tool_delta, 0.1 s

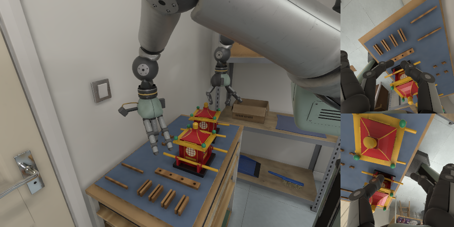R 238 305 863, 0 100 0, 99 0 -10, 60, tips 0 -40 145, 23 100 132, 0 38 146, -23 102 129. L -77 305 524, 0 100 0, -42 0 91, 13, tips 0 16 145, 23 -102 129, 0 -15 147, -23 -102 129. Base. Camera 556, -2 39 92, 100 5 0

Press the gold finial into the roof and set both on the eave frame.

done
